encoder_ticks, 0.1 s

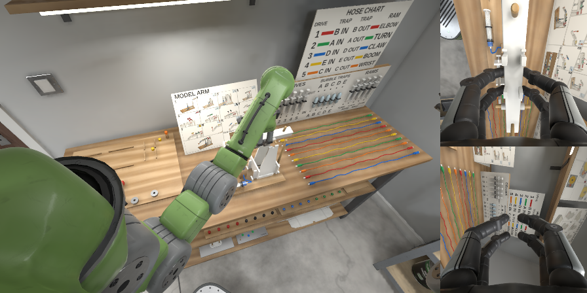R joints 26 40 33 68 101 -115 -6, 701 -251 502, 67 66 -34, 15 33 93, 13, tips 19 -15 147, 18 15 146, -18 15 146, -18 -15 147. L joints -8 16 66 41 60 -159 -62, 602 160 254, 12 12 -98, 69 70 18, 23, tips 19 19 145, 18 -20 145, -18 -20 146, -18 19 145. Torso joints 780. Base. Head 29 49. Camera 104 36 774, 58 32 -75, 48 -88 0
2343,2507,2424,2820,3199,735,1982,13,19,-15,147,18,15,146,-18,15,146,-18,-15,147,1958,2225,2804,2517,2736,241,1347,23,19,19,145,18,-20,145,-18,-20,146,-18,19,145,780,0,0,2048,2375,2601

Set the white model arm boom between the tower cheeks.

2343,2507,2424,2820,3199,736,1982,13,19,-14,146,18,15,147,-18,14,147,-18,-14,147,1960,2225,2804,2517,2736,241,1346,8,19,-12,128,18,25,117,-18,25,116,-18,-26,116,780,0,0,2048,2376,2601
